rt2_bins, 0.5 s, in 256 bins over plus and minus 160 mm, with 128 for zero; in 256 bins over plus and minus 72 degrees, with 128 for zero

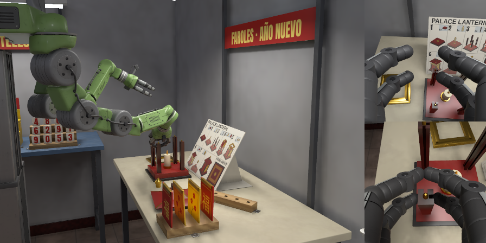R 538 296 191, 3 77 -64, 100 -4 0, 0, tips 18 -8 146, 18 6 146, -18 16 146, -18 -16 146. L 546 451 434, 87 0 -50, 0 -100 0, 29, tips 18 22 147, 18 -22 147, -18 -23 147, -18 23 146. Base. Camera 76 -1325 576, 34 93 -17, 94 -35 -2

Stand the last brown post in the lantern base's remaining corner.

0 128 128 128 128 128 128 211 128 116 130 128 143 130 128 137 129 128 119 129 128 128 128 128 128 128 197 128 128 128 128 128 128 128 128 128 128 128 128 128 128 128
